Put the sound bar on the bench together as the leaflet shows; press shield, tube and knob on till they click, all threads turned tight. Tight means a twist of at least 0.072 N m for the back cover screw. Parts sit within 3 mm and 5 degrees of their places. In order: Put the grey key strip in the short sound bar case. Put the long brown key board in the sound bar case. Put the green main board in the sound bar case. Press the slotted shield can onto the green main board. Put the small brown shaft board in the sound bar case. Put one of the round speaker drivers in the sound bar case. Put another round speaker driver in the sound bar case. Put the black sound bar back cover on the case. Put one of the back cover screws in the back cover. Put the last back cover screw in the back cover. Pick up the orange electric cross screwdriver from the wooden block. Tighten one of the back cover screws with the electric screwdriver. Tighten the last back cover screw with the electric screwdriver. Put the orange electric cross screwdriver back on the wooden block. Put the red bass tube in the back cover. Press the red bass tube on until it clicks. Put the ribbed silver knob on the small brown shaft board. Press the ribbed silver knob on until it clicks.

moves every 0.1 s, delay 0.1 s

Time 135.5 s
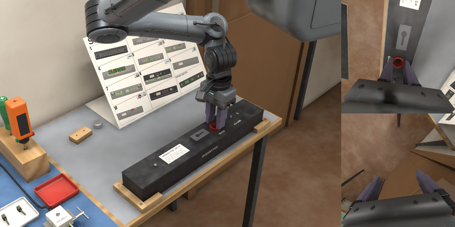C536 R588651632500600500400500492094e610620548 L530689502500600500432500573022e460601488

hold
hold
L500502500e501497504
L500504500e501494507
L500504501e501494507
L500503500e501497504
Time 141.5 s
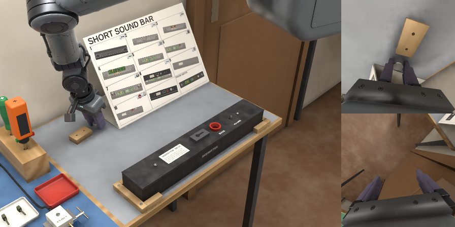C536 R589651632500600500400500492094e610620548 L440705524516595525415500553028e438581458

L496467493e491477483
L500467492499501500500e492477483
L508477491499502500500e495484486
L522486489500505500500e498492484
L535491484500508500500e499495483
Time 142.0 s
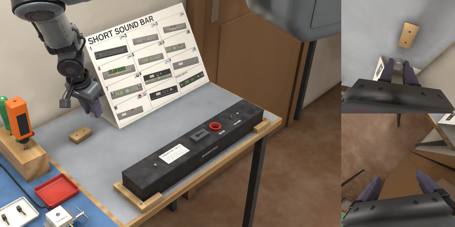C536 R588652632500600500400500492094e610620548 L440691520516596525416500555028e434571450

L544494481500509500500e499495486
L548495481500510499500
L549494483500511499500
L550494484500511500500
L551493487500510500500
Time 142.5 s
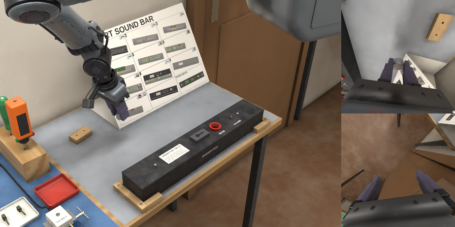C536 R588651632500600500400500492094e610620548 L464687511520596522427500569028e434569443

L552494490500510500500
L552494493500511499500
L552494496500511499500e502508522
L552494498500510500500
L552493501500510500500
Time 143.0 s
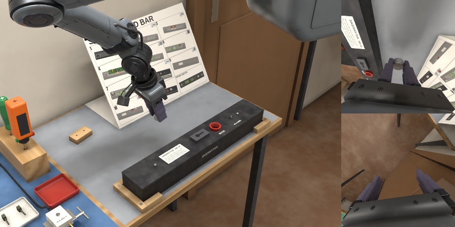C536 R588651632500600500400500492094e610620548 L492683505524595517442500582028e434572448

L552493503499511500500
L552494506499511500500
L552494509500510500500e516516549
L551493511500510500500e521515551
L548493513500510500500e525513551
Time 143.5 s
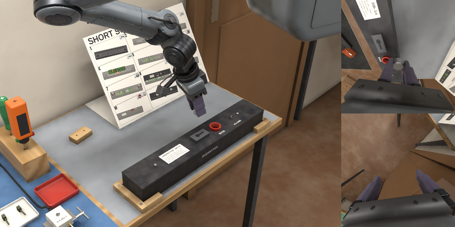C536 R589651632500600500400500492094e610620548 L521680508527596512460500592028e440581470

L545494514500510500500e528511548
L536497512500508500500e525509537
L523500508500505500500e517506522
L511501504e509504511
L504501501
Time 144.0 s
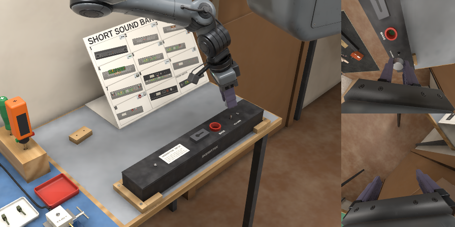C536 R589651632500600500400500492094e610620548 L543678514528596508475500597028e453587492

L501500500
hold
hold
hold
L499507500
L500515500500500499500
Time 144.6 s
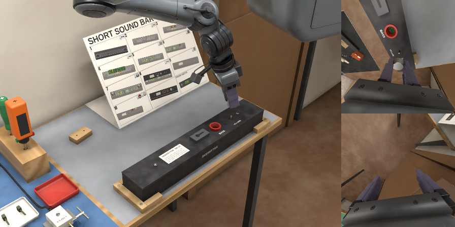C536 R588651632500600500400500492094e610620548 L544678514528596507475500597028e454587493

L500518500
L500516500
L500512500
L500508500
L500507501
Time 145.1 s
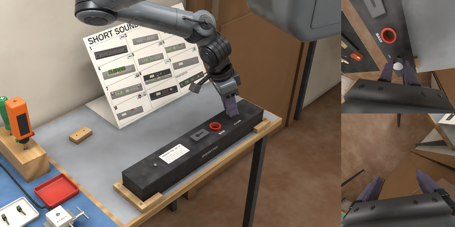C536 R588651632500600500400500492094e610620548 L544686514529595507475500597028e455592491

L500507500
L500508499
L500507500
L500504501
hold
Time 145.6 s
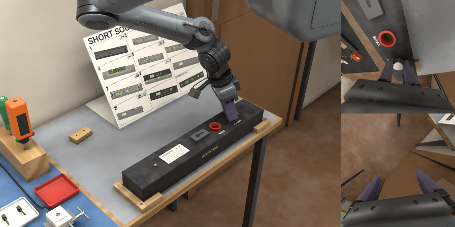C536 R588651632500600500400500492094e610620548 L544690514529595507475500597028e456594490

hold
L500502500500500500510
L500502500500500500508
hold
hold
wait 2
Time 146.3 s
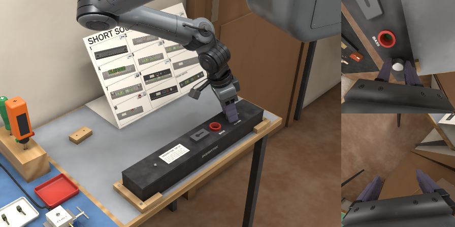C536 R589652632500600500400500492094e610620548 L544690514529595507475500597036e456594490

L499499500500500502500
L500497500498500506500
L501494500497500511500e521496529
L501491501496500516500
L500491501496500517500
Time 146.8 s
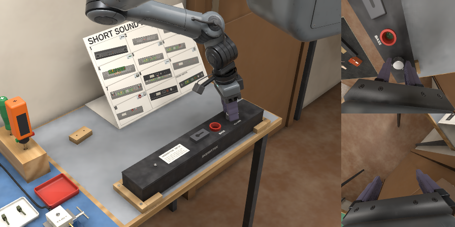C536 R588651632500600500400500492094e610620548 L544688514518598504475500597036e460593496

L500493501496500514500
L499495500497500509477
L499498500499500504500
hold
hold
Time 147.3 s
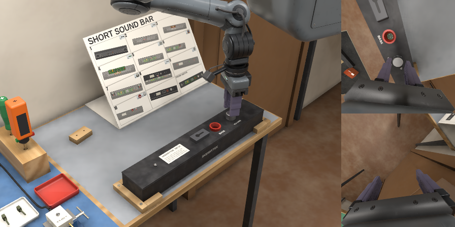C536 R588651632500600500400500492094e610620548 L543686514500600500475500597036e474592509

hold
hold
hold
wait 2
L500502500
L500504500
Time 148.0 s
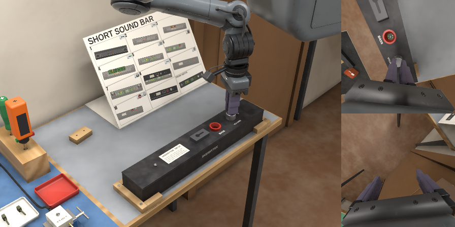C536 R588651632500600500400500492094e610620548 L543686514500600500475500597013e474592509

L500504500
L500503500
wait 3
L500505500
L500508500
L500511500
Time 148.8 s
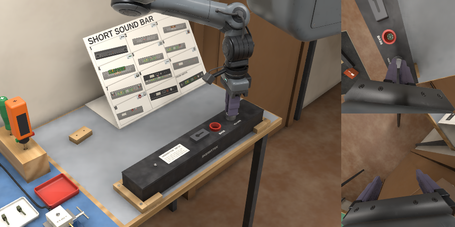C536 R588651632500600500400500492094e610620548 L543687514500600500475500597013e474593508

L500514500
hold
hold
L500507500
L500499500
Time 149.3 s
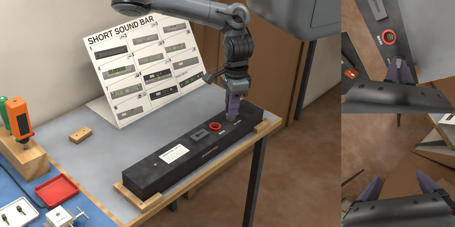C536 R588652632500600500400500492094e610620548 L543687514500600500476500597013e475593508

L501484500e501482512
L503467498e504463524
L508460493e512455529
L514462485e522453531
L519467479e530461528
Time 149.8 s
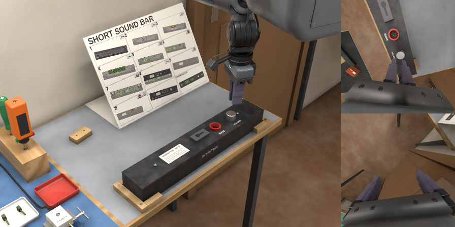C536 R588651632500600500400500492094e610620548 L546674512500600500475500597013e477581517

L520472477500500500540e535466524
L517482480500500500540e530479516
L512491486499500500540
L508501492499500500540
L504508496500500500540
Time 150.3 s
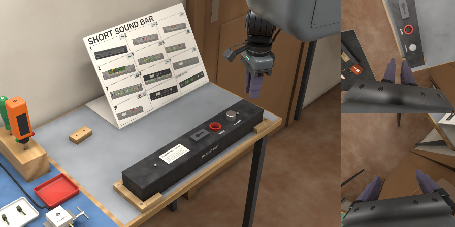C536 R588651632500600500400500492094e610620548 L555663502500600500475500597026e492566528

L501507499500500500527
hold
hold
hold
hold
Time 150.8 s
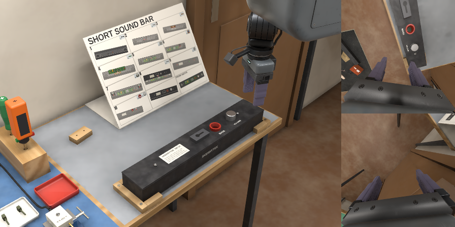C536 R588651632500600500400500492094e610620548 L555665501500600500475500597060e493568528

hold
hold
hold
hold
hold
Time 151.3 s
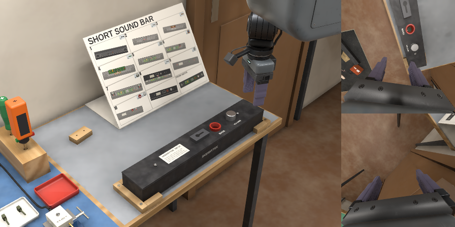C536 R588651632500600500400500492094e610620548 L555665501500600500475500597060e493568528

done
